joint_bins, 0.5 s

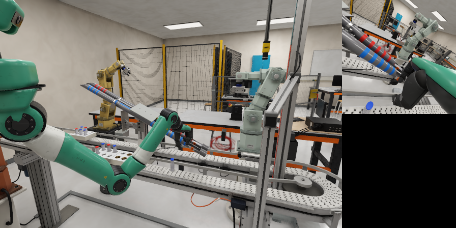R joints -9 34 103 12 -94 -6, 747 182 1126, 10 12 -99, 92 37 14, 25, tips 21 26 153, 22 90 154, 9 54 93. Camera 298 -686 1560, 38 89 -24, 92 -40 -2

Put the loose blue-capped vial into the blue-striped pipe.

115 93 163 103 137 207 54 128 128 128 128 128 128 128 128 128
